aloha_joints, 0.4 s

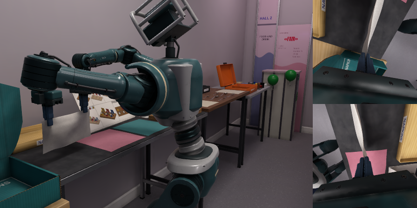R joints 110 -1 -97 85 -69 85 -3, 387 94 1015, -1 0 -100, 100 -4 -1, 2. L joints 119 64 -111 115 -76 90 136, 399 283 1003, 0 -1 -100, -100 5 0, 2. Torso joints 364. Base. Camera -357 1010 1263, 40 -90 -19, -91 -40 0
[2.082, 1.110, -1.938, 2.010, -1.326, 1.562, 2.376, 0.02, 1.928, -0.022, -1.694, 1.492, -1.196, 1.476, -0.058, 0.02, 0.364, 0.000, 0.000, 0.000]

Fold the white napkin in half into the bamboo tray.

[2.081, 1.110, -1.938, 2.009, -1.326, 1.562, 2.377, 0.00, 1.927, -0.022, -1.694, 1.491, -1.196, 1.477, -0.059, 0.00, 0.364, 0.002, -0.005, 0.010]
